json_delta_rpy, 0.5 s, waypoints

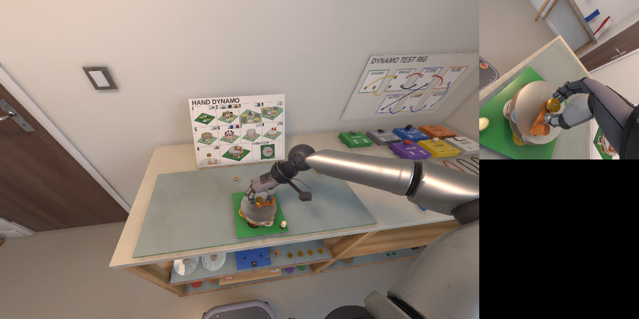R 408 -117 86, 0 -2 -100, 11 99 -2, 32, tips 12 17 105, 20 61 105, 5 61 105, -8 34 55. Base. Camera 132 -13 545, 72 -9 -69, -13 -99 0

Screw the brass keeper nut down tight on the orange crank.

{"arm": {"position": {"x": 0.0, "y": 1.9, "z": 0.8}, "rotation": {"roll": 0.7, "pitch": 0.1, "yaw": 72.3}, "thumb": {"thumb_x": -0.1, "thumb_y": 0.1, "thumb_z": 0.0}, "index": {"index_x": 0.0, "index_y": -0.1, "index_z": 0.0}, "middle": {"middle_x": 0.0, "middle_y": -0.5, "middle_z": -0.1}, "ring": {"ring_x": 0.0, "ring_y": 0.0, "ring_z": 0.1}}, "base": {"forward": 0.0, "left": -0.1, "turn_left": 0.0}}
